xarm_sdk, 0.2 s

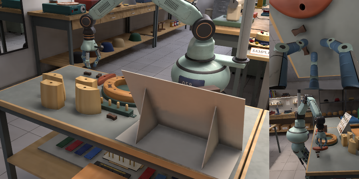R 262 -537 82, 0 1 -100, 81 -59 -1, 32, tips 0 -24 147, 21 12 147, -21 12 147. Base. Camera 1463 437 591, -80 -45 -39, -50 87 2
arm.set_servo_cartesian([261.7, -537.0, 82.3, -179.7, -0.8, 54.0])
arm.set_gripper_position(194)
arm.move_thumb(0.0, -24.3, 146.9)
arm.move_index(21.1, 12.0, 146.6)
arm.move_middle(-20.7, 12.1, 146.7)
base.move(0.0, 0.0, 0.0)

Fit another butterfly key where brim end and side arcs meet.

arm.set_servo_cartesian([232.3, -589.8, 68.3, -180.2, -0.6, 64.5])
arm.set_gripper_position(195)
arm.move_thumb(0.0, -24.4, 146.9)
arm.move_index(21.3, 12.0, 146.6)
arm.move_middle(-20.7, 12.2, 146.6)
base.move(0.0, -0.1, 0.0)
